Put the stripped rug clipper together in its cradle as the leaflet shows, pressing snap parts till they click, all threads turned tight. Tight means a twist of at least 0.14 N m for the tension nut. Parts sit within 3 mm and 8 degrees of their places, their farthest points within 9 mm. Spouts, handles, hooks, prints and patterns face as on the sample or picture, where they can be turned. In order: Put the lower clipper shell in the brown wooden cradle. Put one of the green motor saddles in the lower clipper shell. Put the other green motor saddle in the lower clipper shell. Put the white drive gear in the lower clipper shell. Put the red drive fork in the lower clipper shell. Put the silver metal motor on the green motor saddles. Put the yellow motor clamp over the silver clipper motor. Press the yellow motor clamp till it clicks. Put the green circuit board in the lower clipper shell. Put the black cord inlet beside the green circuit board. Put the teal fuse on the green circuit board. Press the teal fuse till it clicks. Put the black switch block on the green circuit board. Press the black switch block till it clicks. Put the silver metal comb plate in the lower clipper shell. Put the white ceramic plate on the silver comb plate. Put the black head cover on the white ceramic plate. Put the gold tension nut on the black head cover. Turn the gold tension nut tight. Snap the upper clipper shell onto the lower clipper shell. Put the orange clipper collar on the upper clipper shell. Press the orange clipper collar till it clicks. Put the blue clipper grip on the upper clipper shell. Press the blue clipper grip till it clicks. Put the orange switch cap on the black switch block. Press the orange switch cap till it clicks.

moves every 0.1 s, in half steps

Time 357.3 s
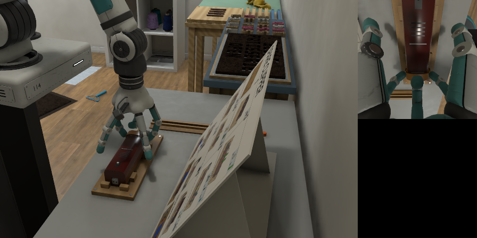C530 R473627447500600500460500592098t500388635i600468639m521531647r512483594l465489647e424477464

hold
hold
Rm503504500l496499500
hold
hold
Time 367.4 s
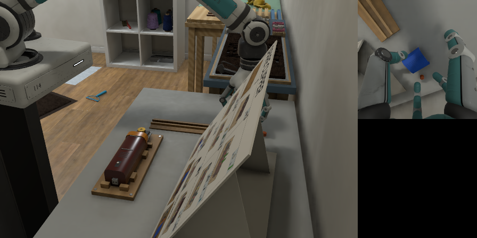C530 R551629479499600500599501488078t500453647i589471645m528538647r473538646l388464629e465510477

hold
hold
hold
R498498498
R498506498
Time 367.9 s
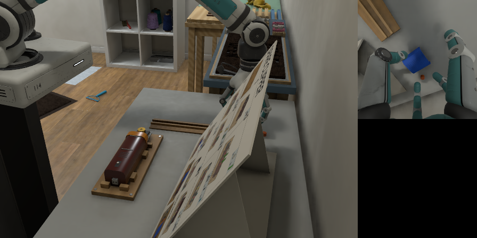C530 R551629478500600500599500488078t500453647i589471645m528538647r473538646l388464629e465511477

R498522500
R498530500
R498530500
R498526500
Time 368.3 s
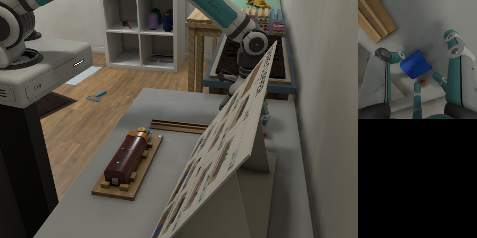C530 R551635479499600500599501488078t500453647i589471645m528538647r473538646l388464629e467514477

R496522500
R498514500
hold
hold
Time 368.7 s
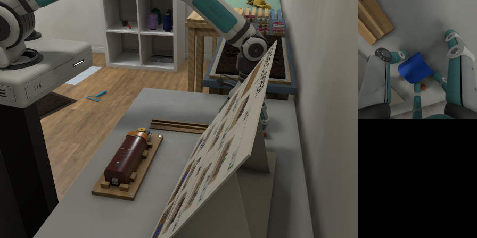C530 R551638479500600500599500488078t500453647i589471645m528538647r473538646l388464629e468516477

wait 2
Rt500507500m497496500r503497500
hold
Rt500507500m497496500r503497500
Rt500505500m497496500r502496500
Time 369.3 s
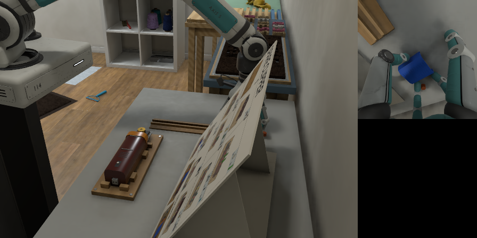C530 R551638479500600500599500488068t500460647i589471645m525534647r475535646l388464629e468516477

Rr502496500
Rt500503500
Rt500504500m498496499r502497500
Rt500506499m497495499r503496500
Rt500507499
Rt500507498m496494498
Rt500508497r503495498
Rr503494498
